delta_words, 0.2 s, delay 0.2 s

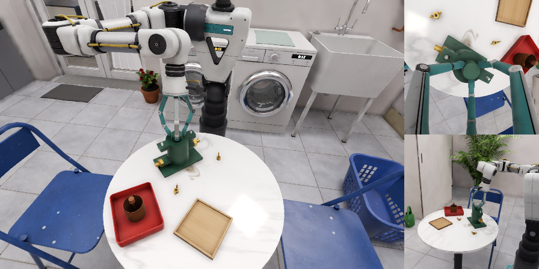R -70 456 521, 0 97 -25, -80 -15 -58, 34, tips 0 -24 198, 19 11 199, -22 12 199. Camera 594, 3 65 76, 100 -4 0

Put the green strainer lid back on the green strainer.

R down 2 open 2t500499500i501501500m498501500
